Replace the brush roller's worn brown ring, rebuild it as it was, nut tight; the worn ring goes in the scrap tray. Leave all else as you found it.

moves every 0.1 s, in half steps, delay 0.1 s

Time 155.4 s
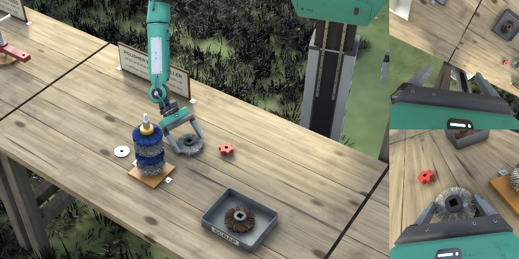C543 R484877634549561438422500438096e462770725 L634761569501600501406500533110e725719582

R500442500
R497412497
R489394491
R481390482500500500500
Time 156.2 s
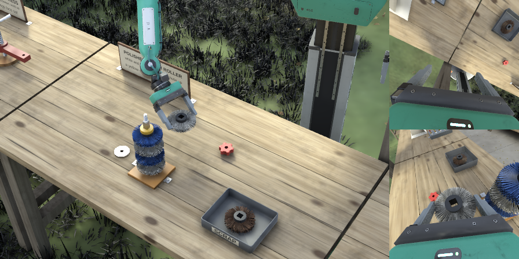C543 R477841628548562438421500438096e454745730 L634761569501600501406500533110e725719582

R473394476
R468398470
R464402466500500500500
R461404463
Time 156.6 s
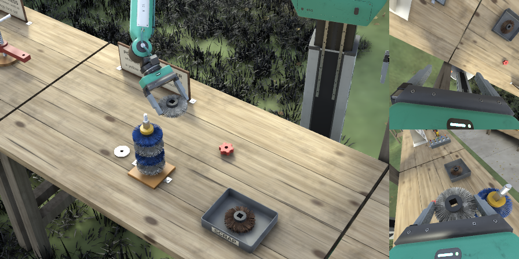C543 R470819621549562438421500438096e453734732 L634761569501600501406500533110e725719582

R455414459
R449432452
R445460445499502501500
R439490442e494554449
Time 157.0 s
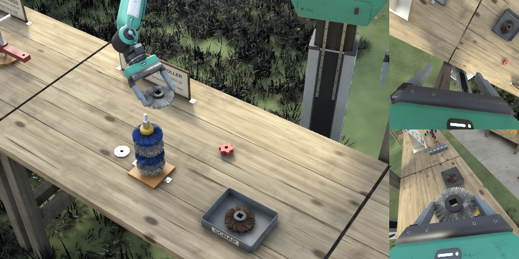C543 R460803612549562438421500438096e452733731 L634761569501600501406500533110e725719582

R452512452e496548447
R472522472500500500500
R491520490
R500508500
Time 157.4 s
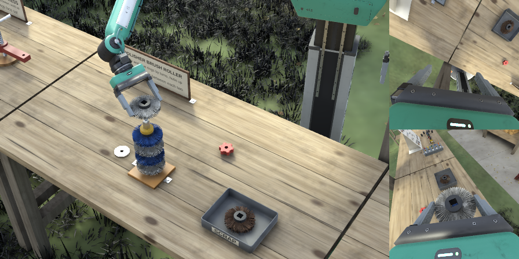C543 R451807603548562438421500439096e452742722 L633761568501600501406500533110e725718582

hold
hold
hold
R503510500
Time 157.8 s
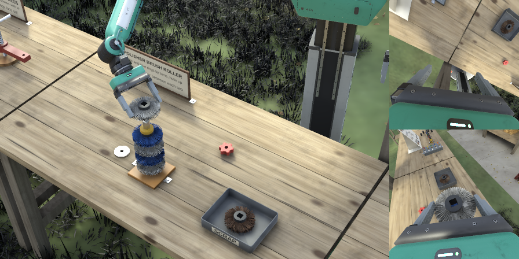C543 R451807603548562438421500439096e452743721 L634761569501600501406500533110e725718582

R503522500
R504530502
R501534501
R503536503
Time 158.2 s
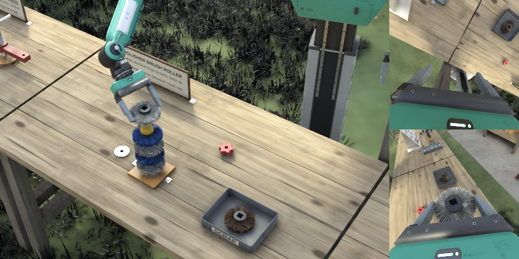C543 R451812603548562438421500439096e452745720 L634761569501600501406500533110e725718582

R501536501
R501536501
R504536502
R501526501
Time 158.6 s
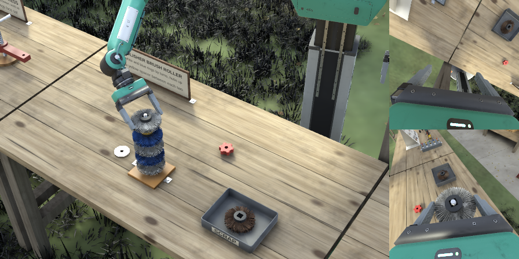C543 R451821603548562438421500439096e453749718 L634761569501600501406500533110e725718582

R501516501
R503508503
hold
hold
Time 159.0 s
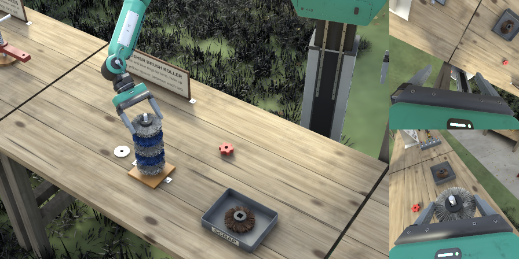C543 R451824603548562438421500439096e453751717 L634761569501600501406500533110e725718582

R501498501500500500514
hold
R503498500
hold
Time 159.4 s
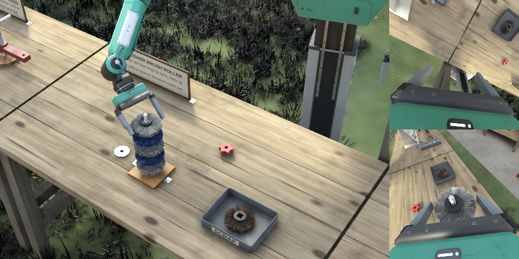C543 R451825603548562438421500439110e453752717 L634761569501600501406500533110e725718582

R498494510
R488490522
R473484538
R457480557
R447488567500504500500
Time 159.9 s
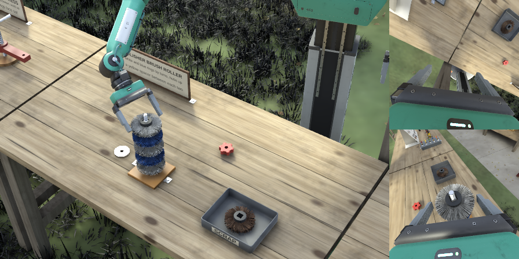C543 R448823607548562438421500439110e453749720 L634761569501600501406500533110e725718582

R449506562500512500500
R456534550500518500468
R463562539500524500500
R469582531500526500500
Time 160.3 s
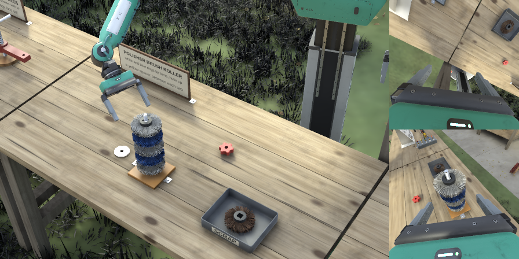C543 R438823618544562435418500443110e453744726 L634761569501600501406500533110e725718582

R469590528500528500500
R469590528500528500500
R467590529500528500500e513550494
R467590529499530501500e515554492
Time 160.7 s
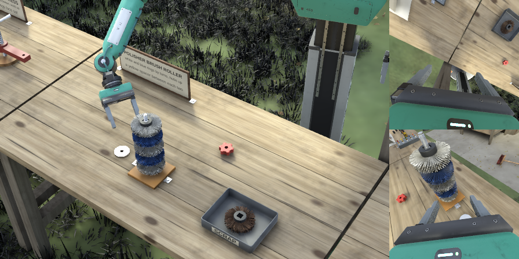C543 R430844626530562427407501462078e455752727 L633761569501600501406500533110e725718582

R469590528500528503500
R475578526501524501500
R482554519500518500500
R489530512500512500500
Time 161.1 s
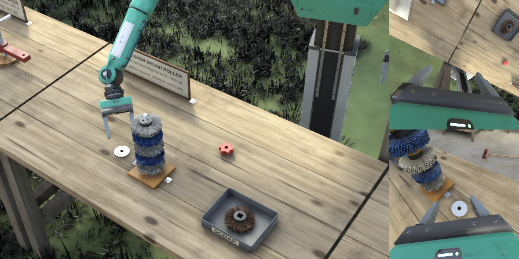C543 R423862632515562423402500481078e459764725 L633761569501600501406500533110e725719582

R498510504
hold
hold
hold
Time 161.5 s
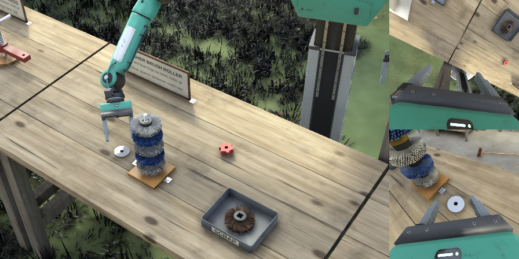C543 R421867633511562422401500486078e460767725 L634761569501600501406500533110e725719582

R503510494
R504526486
R507536481
R504538480
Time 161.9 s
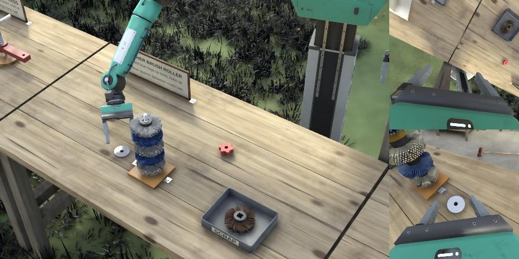C543 R421870632511562422401500486078e461770723 L634761569501600501406500533110e725719582

R504534486
R503528494
R501514499
hold
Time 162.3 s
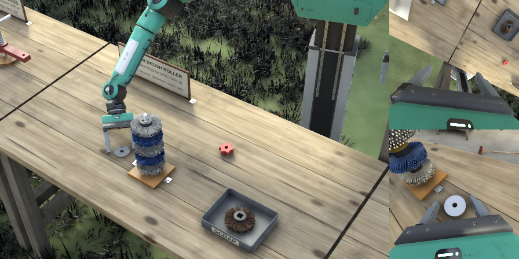C543 R422877628511562422401500486078e464778717 L633761569501600501406500533110e725719582

hold
hold
R503498503500500500460
R503498503499500501460
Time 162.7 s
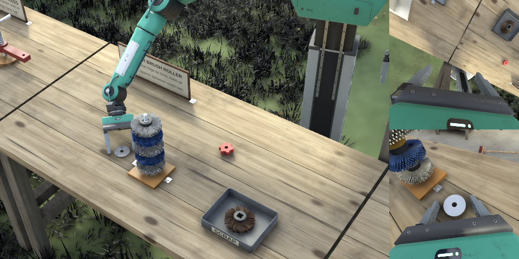C543 R422878628511562422401500486078e465778716 L634761569501600501406500533110e725719582

R501496501499500501460
R501496501500500500460
R503496500500500500490
R503496500500500500490
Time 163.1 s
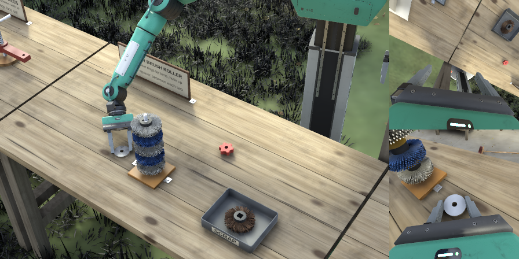C543 R422878628511562422401500486053e465779716 L634761569501600501406500533110e725719582

R501486501500500500490
R501470501
R504444502500496500500
R510418499500492500500
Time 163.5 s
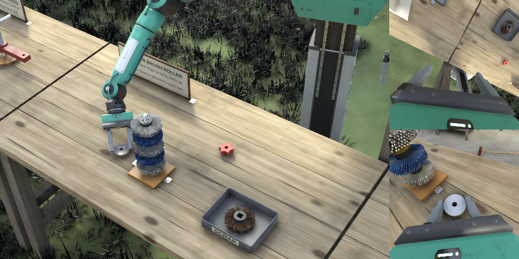C543 R422876628511562422401500486053e464776718 L633761569501600501406500533110e725719582

R514398495500486500500
R519392491500480500500
R520390490500478500500
R520388490500476500500
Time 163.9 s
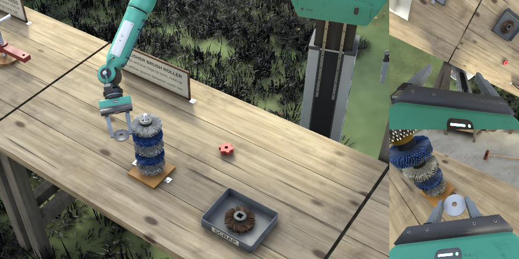C543 R424854627519562424403500475053e457761725 L634761569501600501406500533110e725719582

R525390489500476500500
R529394482499476501500
R535396476499478501500
R541400471500478500500
